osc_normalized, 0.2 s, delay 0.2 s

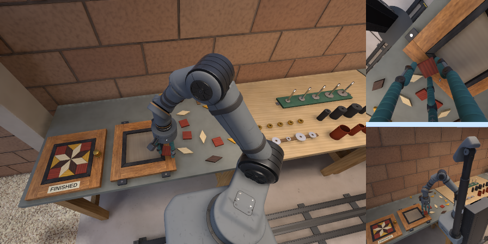R 400 162 62, -1 0 -100, -2 100 0, 58. Base. Head -10 52. Camera 14 156 768, 61 -11 -79, -17 -99 0

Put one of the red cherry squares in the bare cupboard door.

[0.021, 0.107, -0.051, 0.002, 0.007, 0.111, 0.18, 0.000, 0.000, 0.000, 0.000, 0.000]
